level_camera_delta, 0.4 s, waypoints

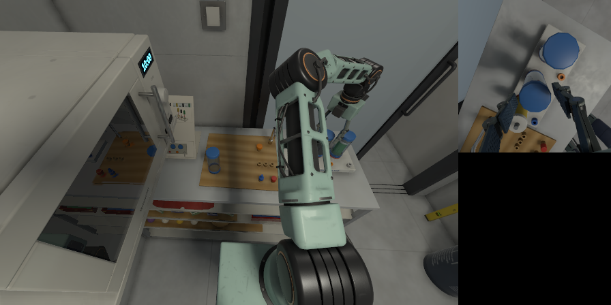R 426 593 555, 0 100 0, 64 0 -77, 72. Base. Camera 760, 0 79 61, 100 0 0

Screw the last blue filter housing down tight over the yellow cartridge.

R490465497500489500499 B500500500
